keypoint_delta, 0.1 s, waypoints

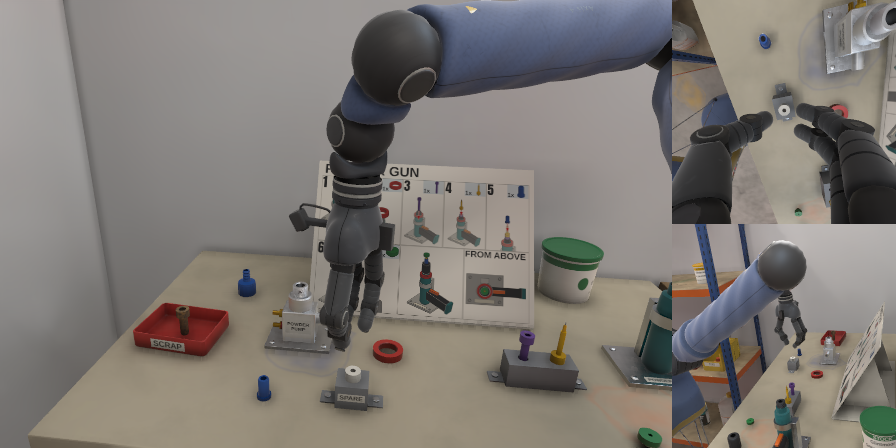R 26 344 540, -2 100 1, 36 -1 93, 29, tips 0 -26 176, 15 25 178, -15 25 178. Base. Camera 468, 1 35 94, 100 -3 0

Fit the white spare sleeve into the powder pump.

R505528497500500494504500502t500500500i500501500m500500500 B500500500
